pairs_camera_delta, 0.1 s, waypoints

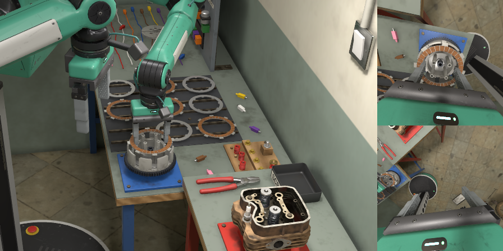R -176 -31 1162, -6 82 56, -20 54 -82, 110. L -105 38 1759, -6 83 56, -97 7 -21, 73. Base. Camera 1138, 5 -83 -56

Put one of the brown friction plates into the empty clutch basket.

R: position x=+0 y=+0 z=+0 rotation rx=-0.1 ry=+0.0 rz=+0.0 | L: position x=-1 y=+10 z=+7 rotation rx=-0.2 ry=-0.1 rz=-0.8 grip=+3 | base forward=+0 left=-1 turn_left=+0.0
